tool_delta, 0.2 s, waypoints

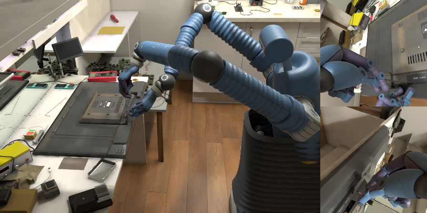R -169 871 1387, -83 53 17, -14 10 -99, 3, tips 16 29 144, 16 58 142, 5 34 81, -9 31 70. L -173 776 1393, 9 99 -13, 87 -1 48, 0, tips 17 -51 142, 24 -37 140, 6 -46 142, -9 -36 58. Camera 952, -1 52 85, 100 3 0

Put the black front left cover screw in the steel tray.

R500500500500500500501t499496499i500500500m500501501r500500500 L501500503500500500500t497478492i494510495m498521489r500500501
